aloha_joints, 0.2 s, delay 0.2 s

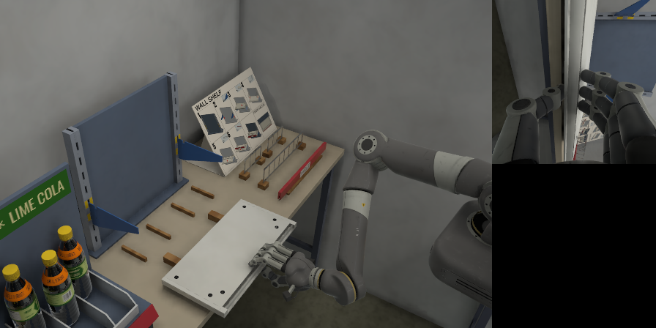R joints 12 96 42 117 31 -120 -8, 584 267 39, 96 16 -25, 24 4 97, 17, tips 0 -22 175, 30 19 177, 0 19 177, -30 19 177. Torso joints 830. Base. Camera -24 1100 1159, 51 -63 -59, -76 -65 3
[0.204, 1.679, 0.729, 2.045, 0.548, -2.087, -0.134, 0.11, 0.000, -0.022, 0.175, 0.030, 0.019, 0.177, 0.000, 0.019, 0.177, -0.030, 0.019, 0.177, 0.830, 0.000, 0.000, 0.000]

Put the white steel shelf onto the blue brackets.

[0.215, 1.755, 0.720, 2.026, 0.513, -2.214, -0.090, 0.11, 0.000, -0.023, 0.175, 0.030, 0.020, 0.177, 0.000, 0.020, 0.177, -0.030, 0.020, 0.177, 0.830, 0.000, 0.000, 0.000]
